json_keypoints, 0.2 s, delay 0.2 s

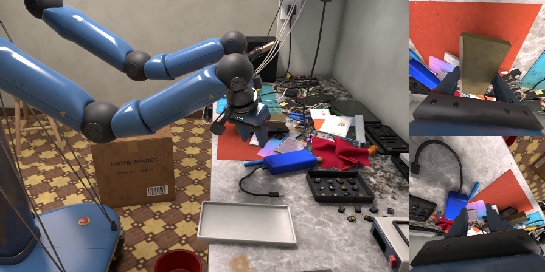R 733 -151 83, 28 37 -88, -80 60 0, 41. L 756 44 65, 33 -10 -94, 18 98 -4, 74. Camera 631 -881 474, -3 88 -47, 100 3 0
{"right": {"points": [699.5, -195.3, 189.0, 757.8, -169.0, 83.0, 709.1, -132.1, 83.0]}, "left": {"points": [716.8, 55.8, 177.7, 765.0, 89.6, 63.1, 747.9, -2.3, 67.0]}}

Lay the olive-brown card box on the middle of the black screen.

{"right": {"points": [699.4, -195.3, 189.0, 757.7, -169.0, 82.9, 709.0, -132.1, 83.0]}, "left": {"points": [730.7, 58.0, 169.7, 766.8, 103.4, 55.1, 777.2, 12.9, 58.8]}}
